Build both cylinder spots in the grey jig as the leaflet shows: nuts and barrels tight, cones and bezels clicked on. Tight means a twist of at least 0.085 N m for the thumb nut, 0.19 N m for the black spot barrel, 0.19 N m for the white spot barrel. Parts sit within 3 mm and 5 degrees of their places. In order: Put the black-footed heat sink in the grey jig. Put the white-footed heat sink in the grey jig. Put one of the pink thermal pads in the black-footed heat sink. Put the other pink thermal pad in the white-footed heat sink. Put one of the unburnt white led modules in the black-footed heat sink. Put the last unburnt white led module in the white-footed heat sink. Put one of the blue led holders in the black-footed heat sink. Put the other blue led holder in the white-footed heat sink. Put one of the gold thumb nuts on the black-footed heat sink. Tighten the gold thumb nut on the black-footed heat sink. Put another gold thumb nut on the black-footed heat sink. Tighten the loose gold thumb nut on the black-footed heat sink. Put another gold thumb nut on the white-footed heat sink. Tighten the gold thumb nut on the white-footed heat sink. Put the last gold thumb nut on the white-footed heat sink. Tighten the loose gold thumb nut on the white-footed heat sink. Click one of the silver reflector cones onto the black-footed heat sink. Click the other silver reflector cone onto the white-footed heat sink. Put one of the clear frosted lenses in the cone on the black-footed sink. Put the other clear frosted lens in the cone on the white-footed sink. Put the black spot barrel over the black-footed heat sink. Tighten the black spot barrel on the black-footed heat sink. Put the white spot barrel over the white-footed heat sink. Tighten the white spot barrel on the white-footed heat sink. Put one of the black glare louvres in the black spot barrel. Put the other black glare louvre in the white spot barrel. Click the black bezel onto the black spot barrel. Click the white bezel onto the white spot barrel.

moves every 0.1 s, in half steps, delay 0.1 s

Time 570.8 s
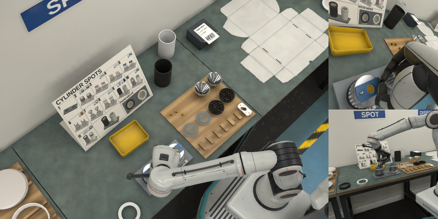C563 R511870367498600500525501597000t524552654i526579657m509564589r486561579l469560572e612783348

R501502498499516497500t502506497i501494497
Rt501502499i501498499
Rt500499500i500501500
Rt500498500i500501500
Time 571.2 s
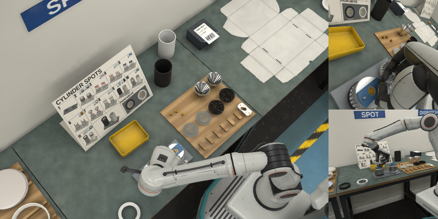C563 R511870367499600499538501592000t524552654i526580657m509564589r486561579l469560572e605786347

Rt500497500i499501499
Rt500497500i500502499
Rt500495501i499506500m500499503r500499502l500499502
Rt500497501i499506500m500499508
